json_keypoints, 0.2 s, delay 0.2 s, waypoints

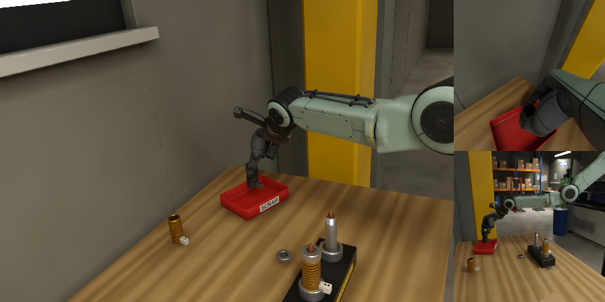R 779 -397 111, 41 10 -91, 23 -97 0, 13, tips 19 33 148, 21 77 150, 8 54 76, -13 51 67. Base. Camera 403 431 553, 44 -81 -39, -90 -43 -11
{"arm": {"points": [730.0, -408.6, 219.6, 775.3, -380.8, 110.7, 782.8, -412.8, 110.7], "thumb": [18.8, 33.2, 148.4], "index": [20.6, 76.5, 150.2], "middle": [8.0, 53.7, 75.7], "ring": [-13.4, 51.3, 67.5]}, "base": [0.0, 0.0, 0.000]}

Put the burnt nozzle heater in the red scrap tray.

{"arm": {"points": [729.9, -408.3, 196.6, 776.4, -386.9, 87.6, 781.1, -406.3, 87.6], "thumb": [23.8, 59.2, 140.4], "index": [24.6, 51.6, 141.3], "middle": [7.9, 53.8, 75.9], "ring": [-13.4, 50.5, 67.9]}}
